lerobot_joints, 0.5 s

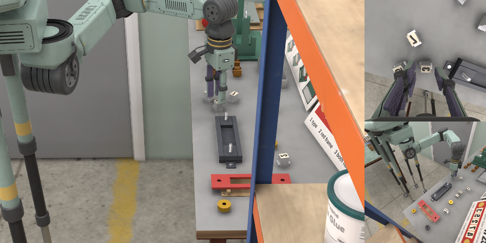R joints -70 98 79 115 78 97 119, 653 86 832, 0 0 -100, 25 -97 0, 38. Torso joints 556. Camera 421 -1228 1601, 8 84 -54, 99 -10 -1
{"j1.pos": -69.6, "j2.pos": 97.6, "j3.pos": 79.0, "j4.pos": 114.8, "j5.pos": 78.4, "j6.pos": 96.6, "j7.pos": 118.6, "grip.pos": 31, "t1.pos": 555.7}

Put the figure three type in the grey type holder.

{"j1.pos": -69.5, "j2.pos": 96.4, "j3.pos": 80.8, "j4.pos": 115.5, "j5.pos": 80.1, "j6.pos": 95.4, "j7.pos": 118.3, "grip.pos": 31, "t1.pos": 555.6}
